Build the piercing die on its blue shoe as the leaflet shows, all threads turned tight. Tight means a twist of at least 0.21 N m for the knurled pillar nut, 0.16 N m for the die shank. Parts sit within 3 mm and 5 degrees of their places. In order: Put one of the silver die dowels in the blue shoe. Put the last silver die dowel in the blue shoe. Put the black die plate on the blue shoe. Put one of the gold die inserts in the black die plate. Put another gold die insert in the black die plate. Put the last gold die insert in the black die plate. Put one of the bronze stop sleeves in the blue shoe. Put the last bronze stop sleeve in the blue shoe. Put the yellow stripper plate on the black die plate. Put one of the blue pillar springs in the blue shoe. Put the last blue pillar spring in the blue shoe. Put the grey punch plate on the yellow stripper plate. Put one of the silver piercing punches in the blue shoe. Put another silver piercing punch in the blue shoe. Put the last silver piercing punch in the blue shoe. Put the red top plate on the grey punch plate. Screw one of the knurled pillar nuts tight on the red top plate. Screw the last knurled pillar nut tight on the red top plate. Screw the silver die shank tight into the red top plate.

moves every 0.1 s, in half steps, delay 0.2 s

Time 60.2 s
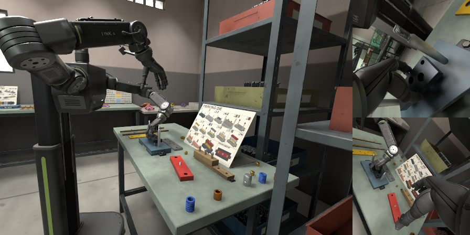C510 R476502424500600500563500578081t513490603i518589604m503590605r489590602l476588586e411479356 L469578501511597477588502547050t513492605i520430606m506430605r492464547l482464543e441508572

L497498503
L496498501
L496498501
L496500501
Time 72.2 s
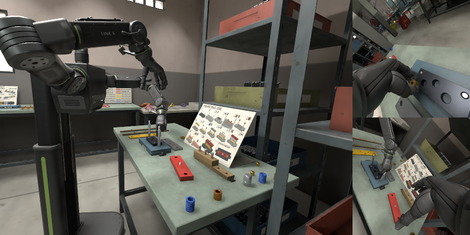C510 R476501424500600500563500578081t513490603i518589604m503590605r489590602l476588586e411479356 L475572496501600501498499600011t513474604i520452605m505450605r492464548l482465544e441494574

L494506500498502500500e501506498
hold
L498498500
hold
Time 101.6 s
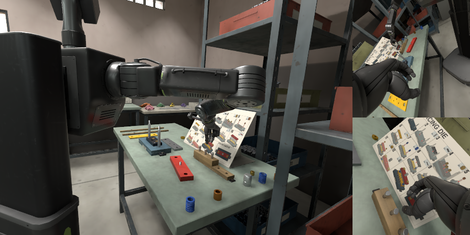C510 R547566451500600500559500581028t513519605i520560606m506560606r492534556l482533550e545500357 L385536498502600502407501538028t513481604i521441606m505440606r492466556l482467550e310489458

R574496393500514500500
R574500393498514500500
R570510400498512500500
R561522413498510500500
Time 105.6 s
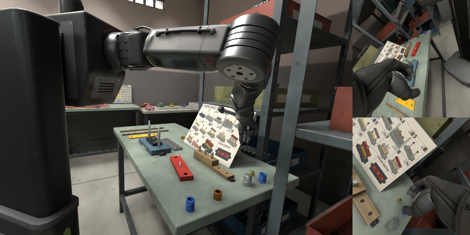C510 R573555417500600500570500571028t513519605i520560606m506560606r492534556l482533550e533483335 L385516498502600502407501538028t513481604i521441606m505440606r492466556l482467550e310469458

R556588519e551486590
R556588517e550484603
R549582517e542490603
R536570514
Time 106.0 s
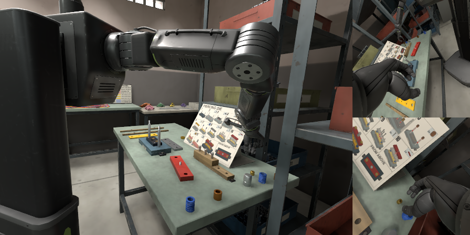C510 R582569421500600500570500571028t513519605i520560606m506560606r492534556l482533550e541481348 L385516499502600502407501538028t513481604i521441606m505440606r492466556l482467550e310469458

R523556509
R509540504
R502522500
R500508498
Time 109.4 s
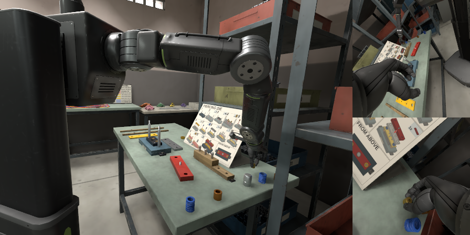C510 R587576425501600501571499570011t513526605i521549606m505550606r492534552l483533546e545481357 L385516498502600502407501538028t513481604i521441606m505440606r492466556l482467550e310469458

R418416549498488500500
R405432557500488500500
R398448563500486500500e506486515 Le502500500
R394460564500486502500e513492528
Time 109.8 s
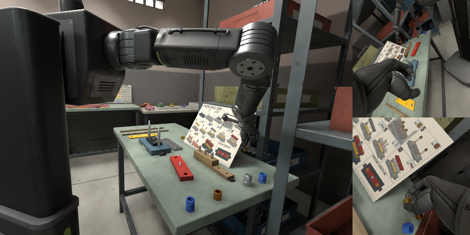C510 R575559432501600500567500574011t513526605i521549606m505550606r492534550l482533545e542479350 L385516498502600502407501538028t513481604i521441606m505440606r492466556l482467550e310468458

R390468564500486502500r500501499l500501500e514498540
R388470565500486502500
R391470566500486500500
R391470566500486500500
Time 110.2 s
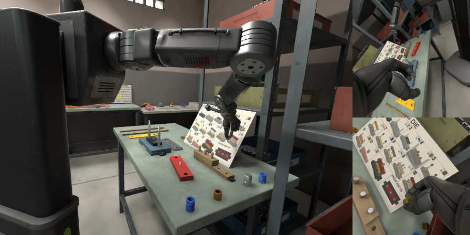C510 R557553443500600500561500579011t513526605i521549606m505550606r492534549l482533544e544479356 L385516499502600502407501538028t513481604i521441606m505440606r492466556l482467550e310469458

R390474564500486500500
R388478565502486501500
R388484565500486502500
R389486567500486500500
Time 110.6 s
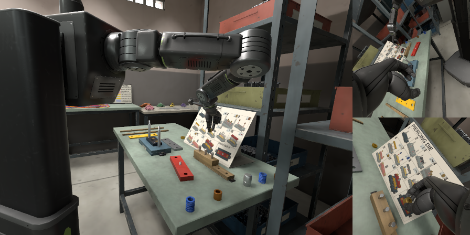C510 R539548455501600499554500584011t513526605i521549606m505550606r492535549l482534544e547480368 L385516499502600502407501538028t513481604i521441606m505440606r492466556l482467550e310469458

R387492567500486500500
R387496567500486500500e494508617
R387502567500486502500e482506626
R388506565502486501500e473508624
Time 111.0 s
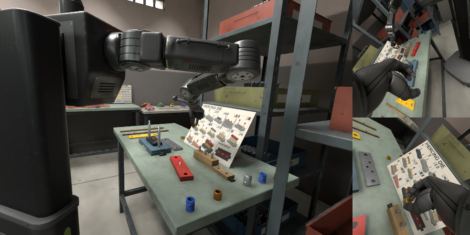C510 R520546467501600500547500588011t513526605i521549606m505550606r492535549l482534544e548482386 L385516499502600502407501538028t513481604i521441606m505440606r492466556l482467550e310469458

R388508565502486500500e467508622
R388508565502486500500
R388510565500486500500
R388510565500486502500
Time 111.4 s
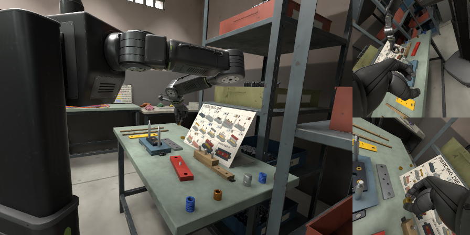C510 R501547479501600500540500592011t513526605i521549606m505550606r492535549l482534544e543483408 L385516499502600502407501538028t513481604i521441606m505440606r492466556l482467550e310469458

R390518564500486502500
R394530562500486502500e425528597
R405552557502488500500e424534585
R419576547502490500500e428544567
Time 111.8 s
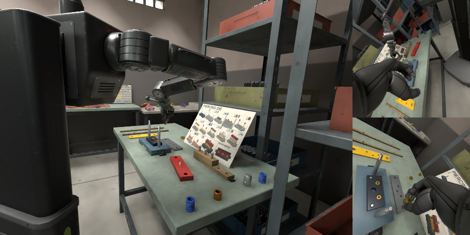C510 R482550490500600499532501595011t513526605i521549606m505550606r492535549l482534544e532487426 L385516499502600502407501538028t513481604i521441606m505440606r492466556l482467550e310469458

R440592533502492500500e437554547
R462594522e451558527
R482584509502496501500e466556511
R494568501e479550499
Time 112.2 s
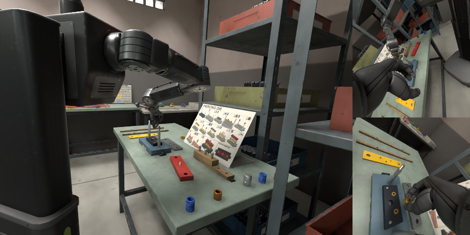C510 R468563499501600499527500596011t513526605i521549606m505550606r492535549l482534544e521495435 L385516499502600502407501538028t513481604i521441606m505440606r492466556l482467550e310469458

R501548498
hold
R501508498500500500500
R501500498
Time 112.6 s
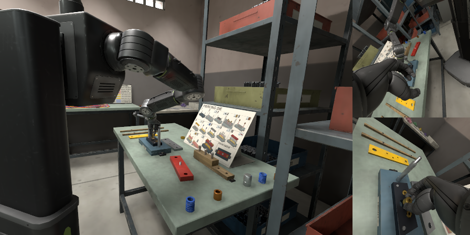C510 R467574500500600500525500597011t513526605i521549606m505550606r492535549l482534544e518502435 L385516499502600502407501538028t513481604i521441606m505440606r492466556l482467550e310469458

Rt502510498i498493498r500501499l500501499
hold
hold
hold
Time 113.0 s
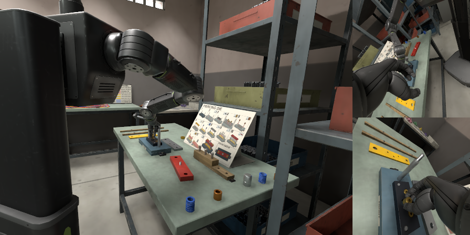C510 R466575500500600500525500597011t513526605i521549606m505550606r492535548l482534544e518502435 L385516499502600502407501538028t513481604i521441606m505440606r492466556l482467550e310469458

R503500497
hold
hold
R503498497
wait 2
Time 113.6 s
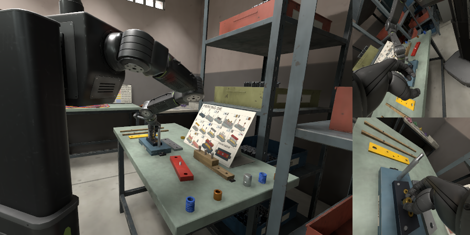C510 R467575500500600500525500597011t513526605i520549606m505550606r492536548l482535543e518502435 L385516499502600502407501538028t513481604i521441606m505440606r492466556l482467550e310469458

hold
R500500498
R500506500500500502500
R500510502
R500510502
R500506500502500501500
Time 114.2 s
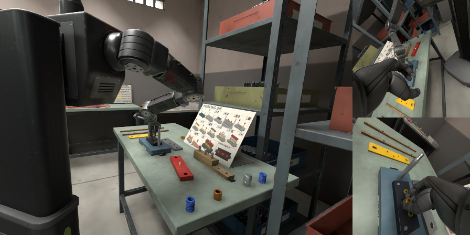C510 R467576500500600500526500597011t513526605i520549606m505550606r492536548l482535543e518503435 L385516499502600502407501538028t513481604i521441606m505440606r492466556l482467550e310469458

R501504498
R501504498
hold
R501504498
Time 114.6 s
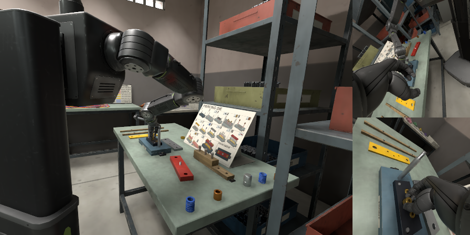C510 R467577500499600501525500597011t513526605i520549606m505550606r492536548l482535543e518503435 L385516499502600502407501538028t513481604i521441606m505440606r492466556l482467550e310469458

hold
R501504498
hold
R501504498
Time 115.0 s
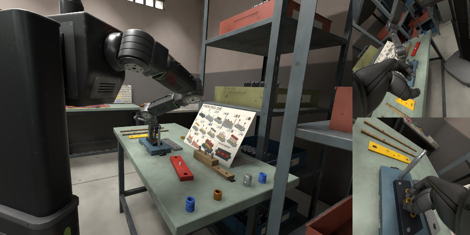C510 R467578500499600501525500597011t513526605i520549606m505550606r492536548l482535543e517504435 L385516499502600502407501538028t513481604i521441606m505440606r492466556l482467550e310469458

R501504498
R501506498
hold
hold
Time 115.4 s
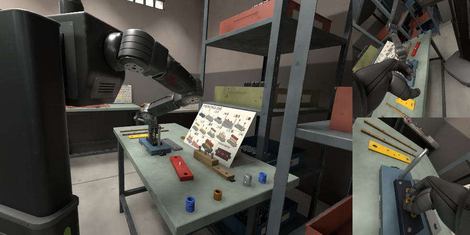C510 R467578500499600501526500597011t513526605i520549606m505550606r492536548l482535543e517504435 L385516499502600502407501538028t513481604i521441606m505440606r492466556l482467550e310469458

R501498498
hold
hold
hold
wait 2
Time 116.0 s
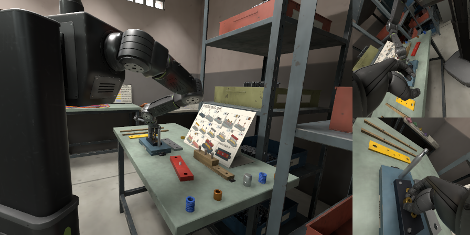C510 R467578500499600501525500597011t513526605i520549606m505550606r492536548l482535543e517504435 L385516499502600502407501538028t513481604i521441606m505440606r492466556l482467550e310469458

Rt501507498i499496498m500498499
Rt500501500i500499500m500499500
Rt500499500i500501500m500501500
Rt500498500i500502500m500502500
Rt500498500i500502500m500502500
Rt500498500i500503500m500503500
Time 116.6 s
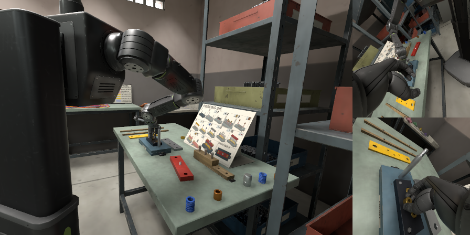C510 R467578500499600501526500597014t513524605i521550606m505551606r492536548l482535543e517504435 L385516499502600502407501538028t513481604i521441606m505440606r492466556l482467550e310469458

Rt500494500i499509500m500507500r500500501l500500501
Rt500490499i499513499m500511499r500499504l500500503
Ri500512499m500511499r500499503l500499503
Ri500507499l501497503
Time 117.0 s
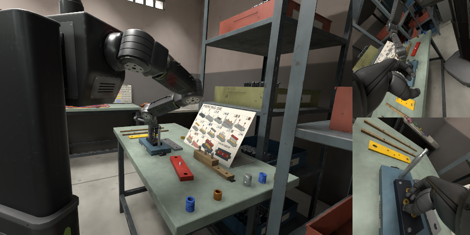C510 R467578500499600501525500597023t513520605i520556606m505556606r492536548l482535544e517504435 L385516499502600502407501538028t513481604i521441606m505440606r492466556l482467550e310469458

Rt500498500r500498503l501498503
Rl500499503
hold
Rr500500502l500500501
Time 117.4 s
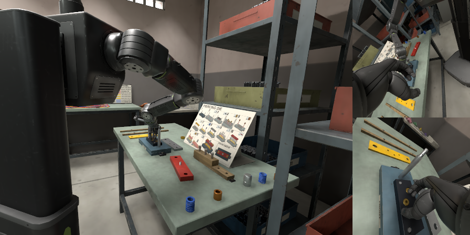C510 R467578500499600501525500597039t513513604i520565605m505565605r492534552l482532548e517504435 L385516499502600502407501538028t513481604i521441606m505440606r492466556l482467550e310469458

Rl500500501
hold
R501492496r500501501
R501470496
R503442495
R509412494500502500500
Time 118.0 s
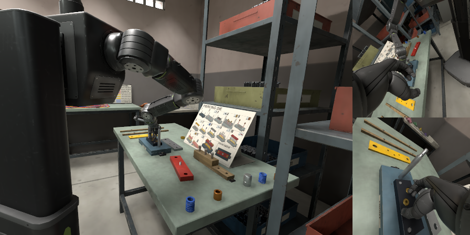C510 R467578500499600501526500597039t513513605i520565605m505565605r492533555l482533550e518504434 L385516499502600502407501538028t513481604i521441606m505440606r492466556l482467550e310469458

R518392489500506502500e533442494
R530382480501510504500e543436483
R546384470499516504500e550436471
R566396459501522506500e555436457
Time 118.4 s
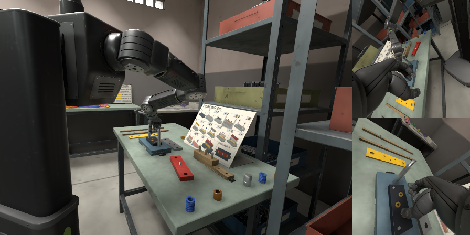C510 R469563499499600501528499596039t513513605i520565605m505565605r492534556l482533550e523495433 L385516499502600502407501538028t513481604i521441606m505440606r492466556l482467550e310469458

R584414448501530506500e565442438
R600438438502534508500e565460422
R609460432502538510500e564476408
R614480428504540509500e559486399
